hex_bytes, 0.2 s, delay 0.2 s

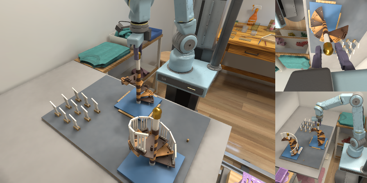R 4 278 585, 0 100 1, -31 1 -95, 32. Base. Camera 566, -1 64 77, 100 1 0

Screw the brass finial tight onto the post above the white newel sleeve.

7FA8008008068017D08CB800800800
